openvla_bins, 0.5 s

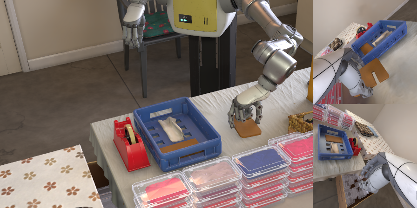R -73 -242 1855, 7 84 54, -43 51 -75, 17, tips 16 34 134, 25 67 135, 6 67 136, -11 68 132. L 295 61 1585, 6 84 54, 97 -17 16, 48, tips 11 -6 134, 16 -93 136, 7 -48 70, -11 -45 62. Camera 1030, -7 -84 -54

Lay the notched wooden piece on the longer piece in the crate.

128 128 128 128 128 128 42 128 128 128 128 128 128 128 128 128 128 128 128 101 121 121 125 80 97 82 129 128 128 128 128 128 128 128 128 128 128 128
